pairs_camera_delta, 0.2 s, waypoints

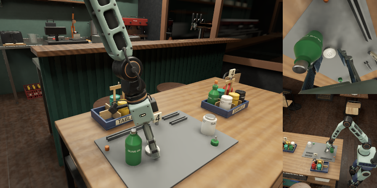R 37 174 587, 27 87 41, -17 -38 91, 64. Base. Camera 416, 2 -93 -37

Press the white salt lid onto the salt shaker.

rotation rx=-0.5 ry=-0.1 rz=+0.1 grip=-28 | base forward=+0 left=+0 turn_left=+0.0
